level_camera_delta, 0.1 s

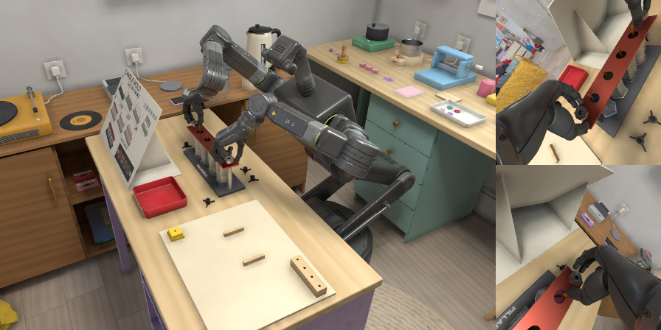R -191 744 1352, 1 100 0, -69 0 72, 36, tips 15 21 124, 24 72 125, 6 72 125, -10 40 66, -21 39 59. L -59 744 1114, 0 100 0, 100 0 1, 36, tips 15 -21 124, 24 -72 125, 6 -72 125, -10 -40 66, -21 -39 59. Base. Camera 878, 0 57 82, 100 0 0

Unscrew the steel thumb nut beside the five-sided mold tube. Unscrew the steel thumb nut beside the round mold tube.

R500499500500528500494t500506500i500495500m500495500r500500500l500500500 L501500500501527500494t500494500i500505500m500505500r500500500l500500500 B500500500
